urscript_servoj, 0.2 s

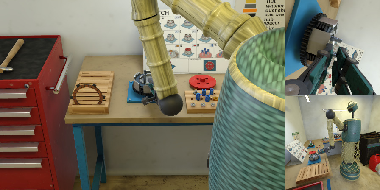R joints 117 21 -17 130 29 90 -78, 538 -618 95, 53 -83 -18, 9 -15 98, 10. Torso joints 725. Base. Camera 103 688 895, 30 -80 -53, -94 -34 -3
servoj([2.0398, 0.3750, -0.2957, 2.2633, 0.5036, 1.5630, -1.3529])
rq_move(232)
set_torso([0.725])
set_base([0.000, 0.000, 0.0000])

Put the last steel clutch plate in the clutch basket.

servoj([2.0375, 0.3718, -0.2915, 2.2729, 0.5088, 1.5728, -1.3487])
set_base([0.000, 0.000, 0.0001])
